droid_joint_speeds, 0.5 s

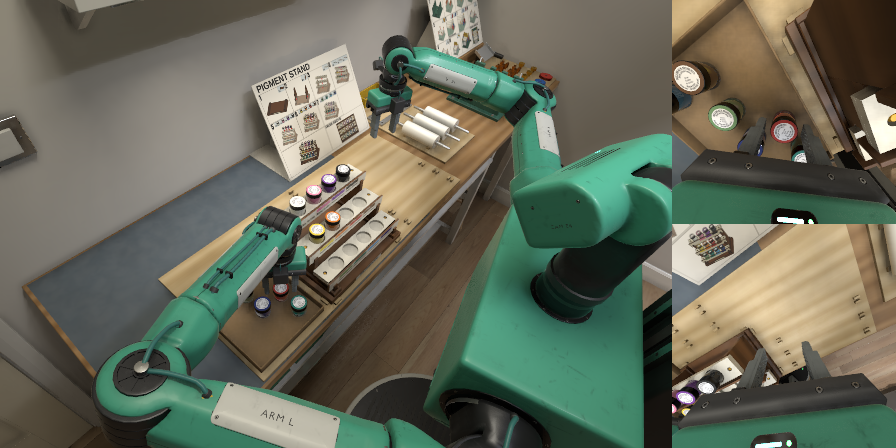R joints 108 77 -91 105 -82 105 -120, 498 -480 220, -1 0 -100, -52 -86 0, 52. L joints 96 18 -103 103 93 -78 32, 517 -1 50, 0 1 -100, -79 -61 0, 52. Torso joints 542. Camera 217 407 832, 27 -62 -74, -87 -48 8

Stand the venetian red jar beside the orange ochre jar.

[0.00, 0.00, 0.00, 0.00, 0.00, 0.00, 0.00, 0.53, -0.01, 0.00, -0.01, 0.00, -0.01, 0.00, 0.00, 0.89, 0.000]
